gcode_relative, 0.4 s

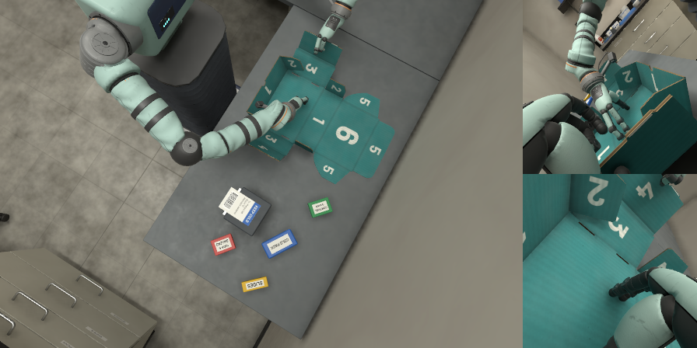R 502 3 811, 2 3 -100, 28 96 3, 81, tips 13 -13 102, 18 87 105, 3 93 104. L 484 203 907, 0 -32 -95, -2 95 -32, 26, tips 13 -13 91, 13 -66 92, 5 -37 63. Base. Camera 612 -402 1888, -8 14 -99, 87 50 0

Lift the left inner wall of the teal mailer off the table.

T1 G91 G1 X0.0 Y0.0 Z0.0 A0.0 B0.0 C0.0 S75.3
T1 M100 (thumb) -0.1 -1.0 0.0
T2 G91 G1 X1.5 Y-69.7 Z24.9 A3.8 B0.2 C0.0 S25.4
